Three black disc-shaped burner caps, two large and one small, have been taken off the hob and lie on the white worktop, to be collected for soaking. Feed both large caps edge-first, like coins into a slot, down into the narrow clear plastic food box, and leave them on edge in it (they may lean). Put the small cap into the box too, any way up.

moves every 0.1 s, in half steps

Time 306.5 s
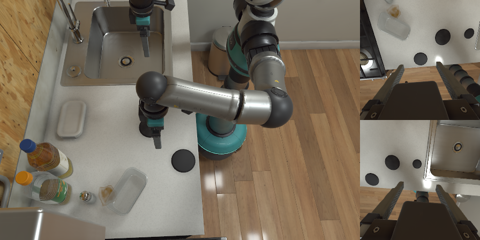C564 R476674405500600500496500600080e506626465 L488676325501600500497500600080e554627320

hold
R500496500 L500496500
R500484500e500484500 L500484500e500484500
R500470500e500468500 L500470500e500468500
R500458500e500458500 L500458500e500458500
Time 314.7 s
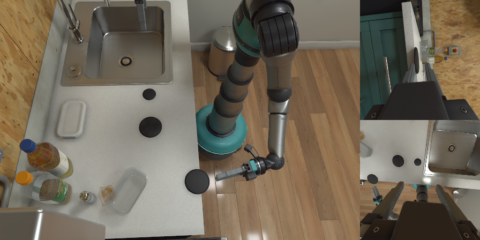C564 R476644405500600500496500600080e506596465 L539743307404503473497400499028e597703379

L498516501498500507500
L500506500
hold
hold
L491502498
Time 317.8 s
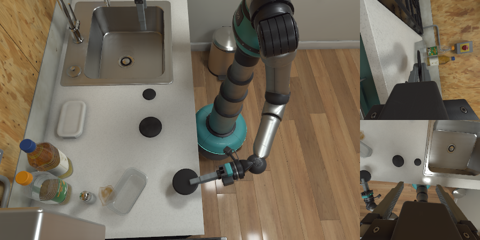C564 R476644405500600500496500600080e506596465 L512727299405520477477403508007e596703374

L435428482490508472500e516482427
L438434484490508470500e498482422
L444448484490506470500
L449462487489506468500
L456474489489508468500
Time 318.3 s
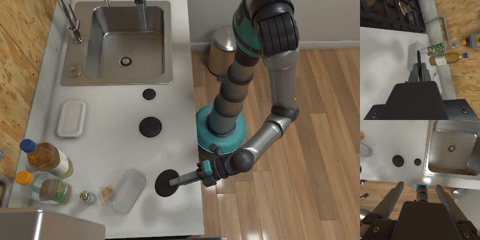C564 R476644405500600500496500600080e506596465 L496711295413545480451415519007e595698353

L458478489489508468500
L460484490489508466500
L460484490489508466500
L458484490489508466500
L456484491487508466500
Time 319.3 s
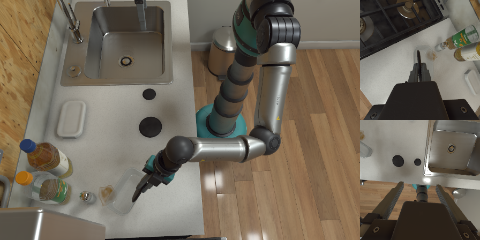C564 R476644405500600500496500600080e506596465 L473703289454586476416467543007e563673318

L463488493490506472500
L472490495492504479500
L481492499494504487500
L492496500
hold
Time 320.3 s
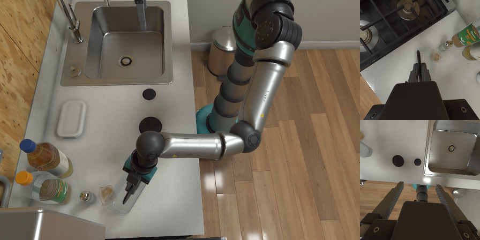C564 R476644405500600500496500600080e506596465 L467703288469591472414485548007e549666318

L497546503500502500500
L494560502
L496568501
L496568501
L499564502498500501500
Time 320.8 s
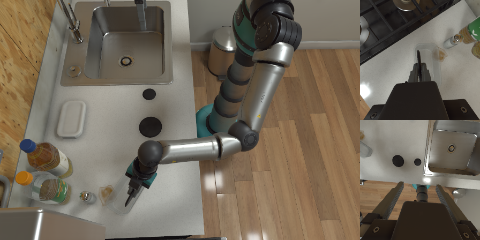C564 R476644405500600500496500600080e506596465 L466720289469591473414485549007e549672321

L501558502
L500546500
L500534500
L500520500
L500512500
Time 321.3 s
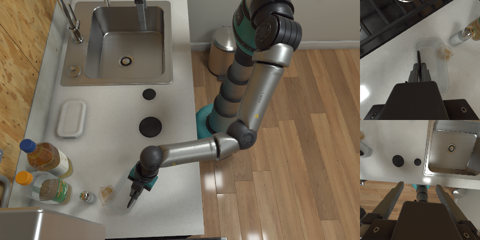C564 R476644405500600500496500600080e506596465 L466729289468591472414485549007e549676324

hold
hold
hold
L500506500500500500510
hold
hold
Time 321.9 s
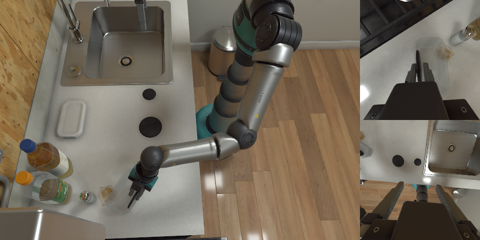C564 R476644405500600500496500600080e506596465 L466730289468591472414485549017e549676324

hold
L503492503
L506482507
L513466511
L519446518
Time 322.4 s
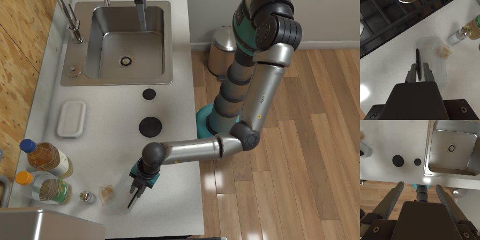C564 R476644405500600500496500600080e506596465 L468725291468591472414485549017e552676323

L521438532502500499483
L518448551
L513466571504498501500
L507484589505498503500
L504496600507498504500
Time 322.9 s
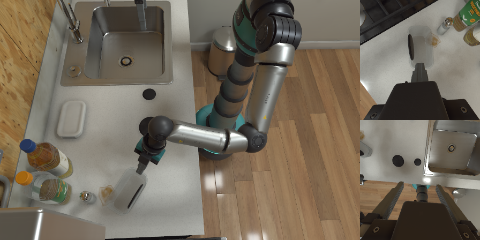C564 R476644405500600500496500600080e506596465 L471715309467591474414482548000e556675321

L502502607507498504500e494524518
L500502608507498504500
L501502605507498504500
L502508599510496506500
L501516589515496508500
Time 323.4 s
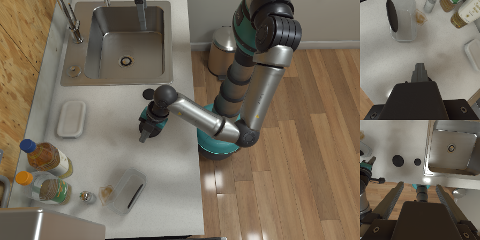C564 R476644406500600500496500600080e506596465 L471716337463591480414474543000e554683328

L502530576522494511500
L501542564527492516500
L500548556530490519500
L501550551530490521500
L501550549530490521500
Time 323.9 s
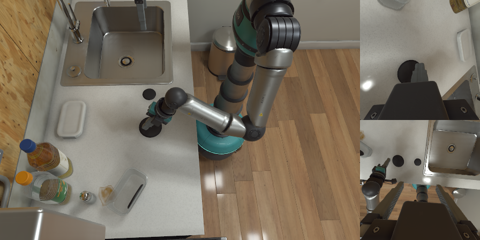C564 R476644405500600500496500600080e506596465 L472728353449586499417451526000e563694337

L500548548528490519500
L500540539523492517500
L501528529516494512500
L502516516510496506500
hold
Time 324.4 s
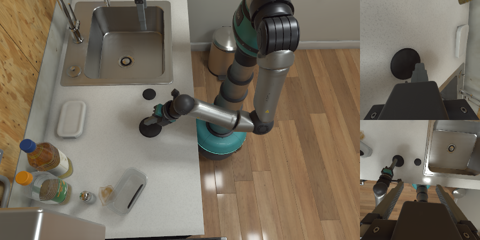C564 R476644405500600500496500600080e506596465 L472735361440579510422439512000e573699345

hold
hold
L499510502
L497522505e502500501
L498534507
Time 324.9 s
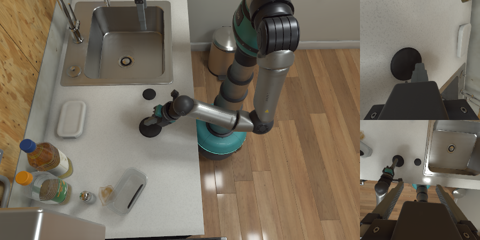C564 R476644405500600500496500600080e506596465 L471739362440579510422439512000e573699346

L502538506
L503532503
L505520497499498502500
L523510484500494508500
L543510468499488511500
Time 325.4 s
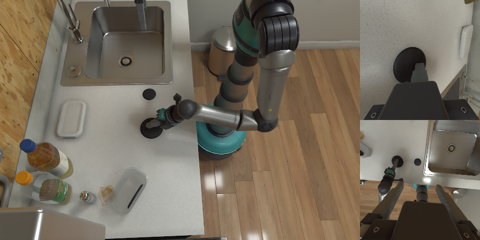C564 R476644406500600500496500600080e506596465 L474743360435576508425435510000e578700348

L562510454498482517500
L574510445497476521500
L584510444497474521500
L586510450497476521500
L591510459499476521500
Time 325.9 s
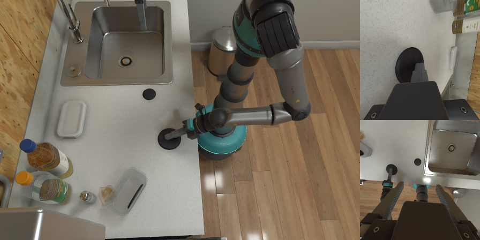C564 R476644406500600500496500600080e506596465 L494742347420559492441419497000e605695356

L593512467499476519500
L595512475498476517500
L591512478498478517500
L574512482499482513500
L551512489500488506500
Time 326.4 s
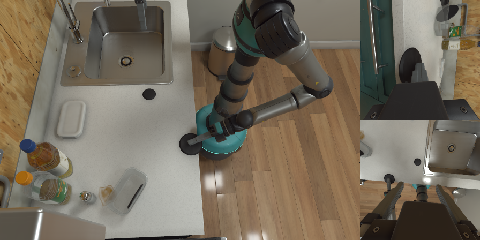C564 R477644406500600500496500600080e506596465 L516742342413542476459409489000e623685373

L527512493500494500500
hold
L506512498
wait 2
L508512500
L510510499
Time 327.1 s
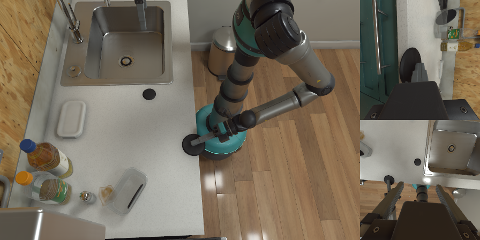C564 R476644406500600500496500600080e506596465 L517742341413541474460409489000e625684375

L512504499
L510494499
L511480501500498500500
L515468502498500507500
L538478504494500516500
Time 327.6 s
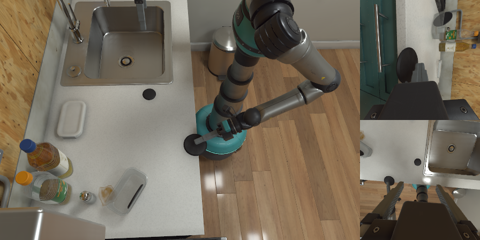C564 R476644406500600500496500600080e506596465 L521737342412539474462408489000e628680376

L560490507493500527500
L575500509492500533500e518476512
L573506510490500534528
L550522509490500532500
L524536504491500529500
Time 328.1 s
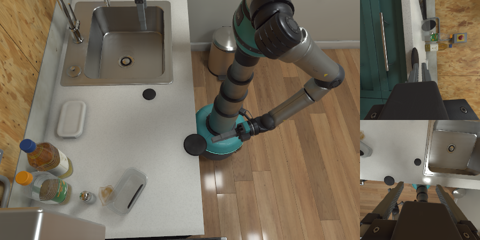C564 R477644406500600500496500600080e506596465 L538741344405511471490401497012e630677378

L506536500494500522500
L498528499494500516500
L498516499
L498506501
hold
hold
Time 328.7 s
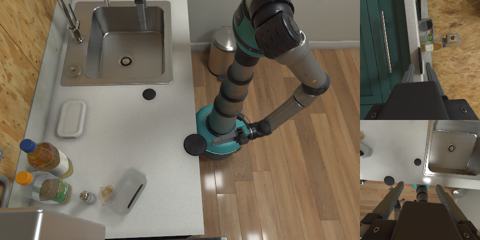C564 R476644405500600500496500600080e506596465 L538746344404500471500400500028e623686377

L489500497
L478500494
L464500491501500502500
L458500489
L460498490
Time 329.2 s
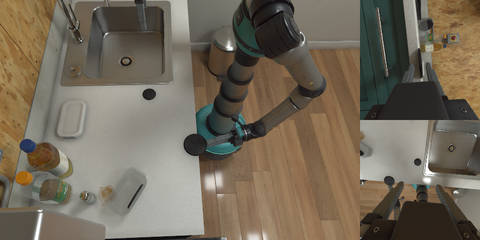C564 R476644405500600500496500600080e506596465 L531746342404500471500400500028e620689376

L471498493
L486500495
hold
L500500500
L500500500500500500472
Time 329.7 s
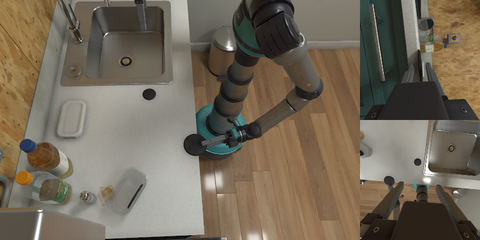C564 R476644405500600500496500600080e506596465 L527746341404500471500400500028e618690375

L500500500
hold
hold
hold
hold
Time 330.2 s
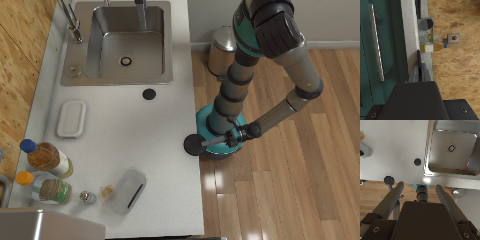C564 R476644405500600500496500600080e506596465 L527745341404499471501400500006e618690375

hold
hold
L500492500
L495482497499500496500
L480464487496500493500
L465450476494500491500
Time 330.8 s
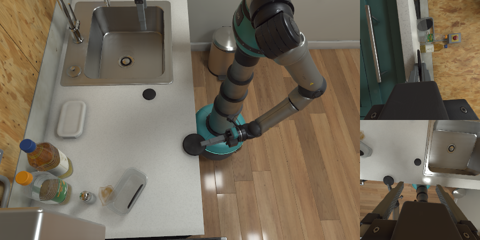C564 R476644405500600500496500600080e506596465 L525742340404502471497400501007e621688375

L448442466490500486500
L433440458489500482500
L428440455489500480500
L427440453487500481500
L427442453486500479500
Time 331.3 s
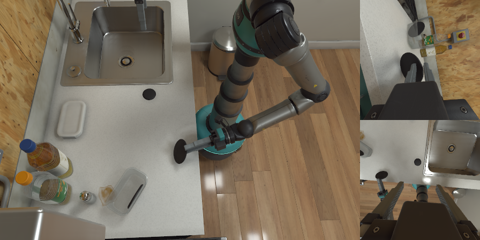C564 R476644405500600500496500600080e506596465 L508726329406515470481403512018e621687369

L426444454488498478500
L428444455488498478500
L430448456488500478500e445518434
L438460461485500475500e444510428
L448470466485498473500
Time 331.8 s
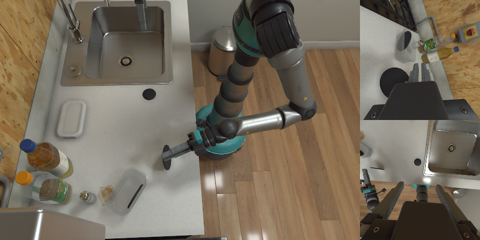C564 R476644405500600500496500600080e506596465 L489712317411531467461411523002e607692354

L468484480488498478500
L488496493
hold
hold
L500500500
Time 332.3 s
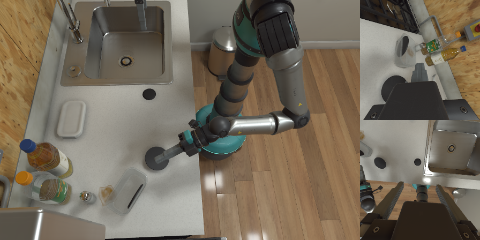C564 R476644405500600500496500600080e506596465 L485710314414537465453416527000e602693348

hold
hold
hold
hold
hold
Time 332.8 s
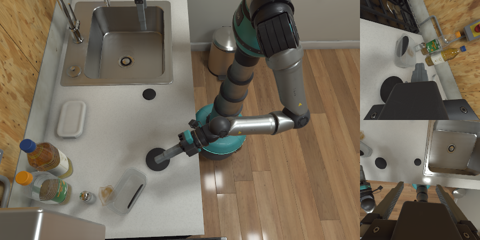C564 R476644405500600500496500600080e506596465 L485710314414537465453416527000e602693348

hold
hold
L497510505504500499500
L495524512512498497500
L494546522521498492500
L491562529527496491500
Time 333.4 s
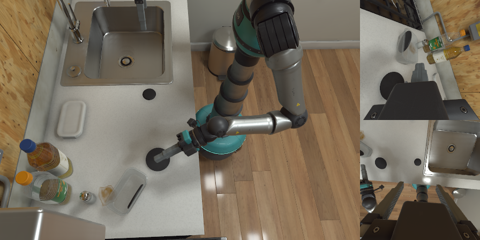C564 R476644405500600500496500600080e506596465 L484715317415542468450416520000e600694349

L490568532531496492500
L489568530535496491500
L492560525534496489500
L494548518530496490500e483498484
L495534514523498492500e487496483
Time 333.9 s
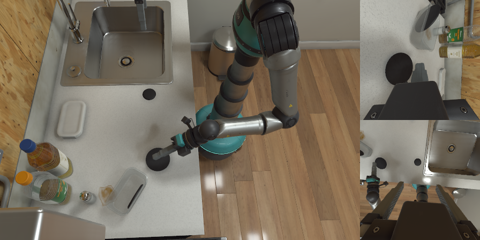C564 R476644405500600500496500600080e506596465 L481732324421557479443418493000e595697350

L498522507515500496500
L499510504508500498500
hold
hold
hold
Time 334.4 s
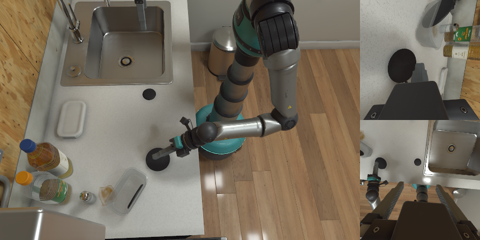C564 R476644406500600500496500600080e506596465 L481734325422561483441420487000e594696348

L499510502
L499522504
L497534505
L497538505
L499532504
